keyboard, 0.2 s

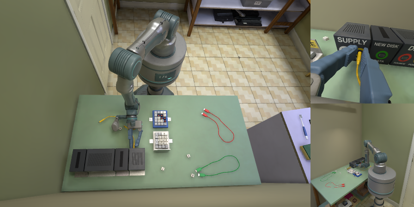R -70 985 186, 6 30 -95, -98 18 -1, 14. Base. Camera 1039, 6 90 43, 100 -6 0

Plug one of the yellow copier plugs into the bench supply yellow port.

> r1 z7
